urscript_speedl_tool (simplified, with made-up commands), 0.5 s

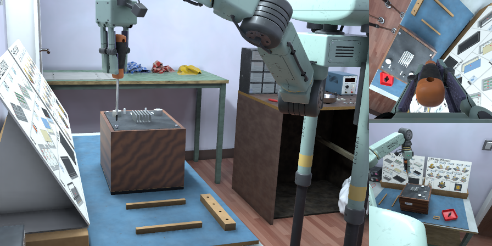R -154 119 1040, 0 100 0, -61 0 -79, 29. Base. Camera 441, 1 24 97, 100 -4 0

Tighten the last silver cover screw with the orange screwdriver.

speedl(in_tool([-0.001, 0.000, 0.028, 0.01, -0.01, 0.38]), a=5)
rq_move(255)
set_base([0.000, 0.000, 0.000])
